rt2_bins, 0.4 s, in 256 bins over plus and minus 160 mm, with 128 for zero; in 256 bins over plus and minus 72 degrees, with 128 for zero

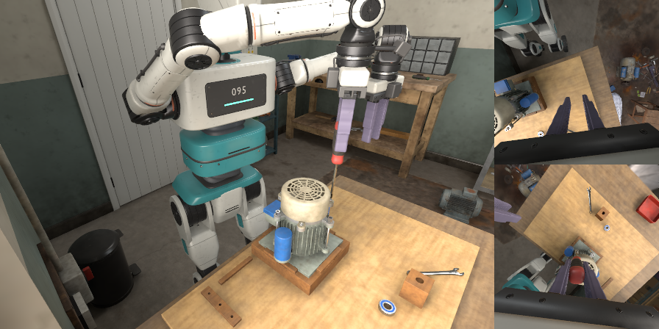R 462 64 335, 0 0 -100, 67 -74 0, 29. L 400 289 270, 0 0 -100, 0 100 0, 30. Base. Camera 808 -420 597, -73 49 -49, 57 82 -2

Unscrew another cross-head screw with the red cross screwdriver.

0 129 127 128 128 127 48 254 128 128 128 128 128 128 196 128 128 128
